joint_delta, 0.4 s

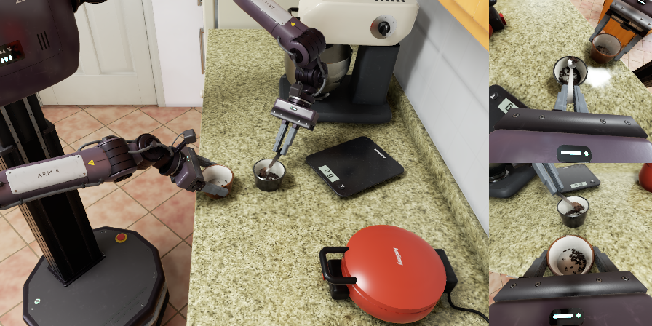R joints 51 10 -92 87 -12 -34 -115, 453 226 35, 43 66 -62, 84 -54 0, 83. L joints 87 61 -116 62 -51 52 -162, 526 387 70, 9 -66 -74, -99 -13 0, 11. Torso joints 830. Camera 962 -299 762, -46 57 -68, 77 64 2

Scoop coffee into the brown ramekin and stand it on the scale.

R500501500501501500500487 L482604556674523425549489
